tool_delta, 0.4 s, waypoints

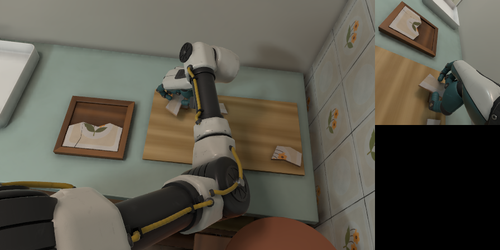R 0 728 525, 3 100 5, -93 0 38, 16, tips 17 25 107, 18 67 108, 6 45 63, -10 43 56, -22 42 51. Base. Camera 779, 4 85 52, 100 -4 0

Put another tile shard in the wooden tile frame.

R562611496498499472485t501507497i502491496r500500500l501499501 B500500500
